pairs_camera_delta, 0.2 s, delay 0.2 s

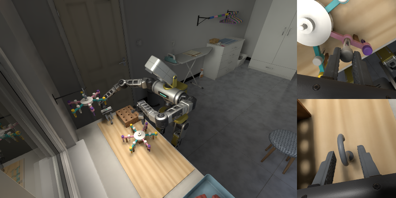R -397 210 1509, 43 90 -1, -81 38 -44, 40. L -45 211 1322, 6 81 58, 23 -57 79, 22. Base. Camera 1113, -6 -80 -59

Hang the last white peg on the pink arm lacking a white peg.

R: position x=+4 y=+10 z=+3 rotation rx=+0.0 ry=+0.2 rz=+0.2 | L: position x=+3 y=+31 z=+23 rotation rx=+0.0 ry=+0.2 rz=+0.2 grip=-8
